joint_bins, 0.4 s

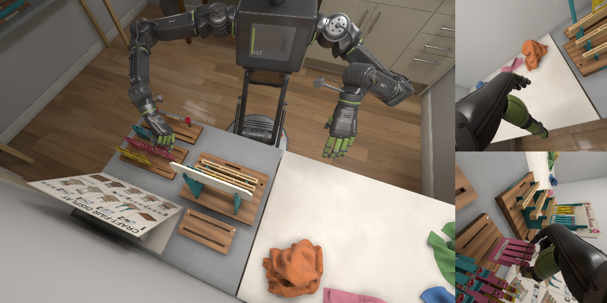R joints 64 77 -74 98 110 -35 -89, 531 -359 138, 63 -11 -77, 17 99 -1, 32, tips 15 14 124, 15 79 125, 6 44 64, -10 41 58, -21 41 52. L joints 52 56 -31 129 57 -102 50, 435 249 236, 0 0 -100, -100 0 0, 96, tips 15 12 123, 21 -106 124, 4 -106 125, -13 -107 122, -28 -104 102. Torso joints 416. Base. Camera 870 13 876, -45 -13 -88, -21 98 -3

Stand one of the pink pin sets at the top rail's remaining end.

172 113 117 151 82 108 203 45 128 128 128 128 128 128 128 129 127 128 130 126 128 129 127 129 128 128 128 128 128 128 255 128 128 128 128 128 128 128 128 128 128 128 128 128 128 128 127 128 128 128
